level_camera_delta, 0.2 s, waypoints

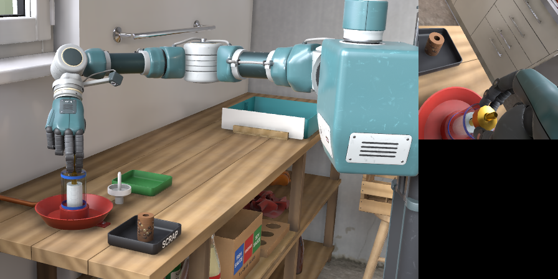R -268 378 1235, -1 100 2, 17 2 -98, 26, tips 15 26 124, 24 67 125, 7 68 125, -10 40 61, -21 39 55. Base. Camera 502, 1 25 97, 100 -4 0

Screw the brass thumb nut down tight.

R500499501499554501485t502523492i499491498m500490497r500500498l500500498 B500500500
